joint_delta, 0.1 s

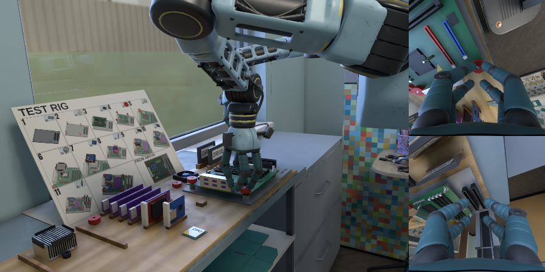R joints 97 30 -106 73 -61 90 -28, 489 -141 134, -35 14 -93, -38 -92 0, 23, tips 19 -20 131, 19 19 131, -19 19 131, -19 -19 131. L joints 111 37 -128 127 -93 64 -119, 353 135 62, 3 6 -100, -91 42 0, 7, tips 19 15 132, 19 -9 130, -19 -12 131, -19 13 131. Torso joints 675. Base. Camera -5 783 342, 56 -80 -22, -82 -56 -5

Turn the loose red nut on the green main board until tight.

R499498500496500501498501t500500500i500500500m500500500r500500500 L493493497492495498487518t499499499i500480505m500499500r500500500 B500500500
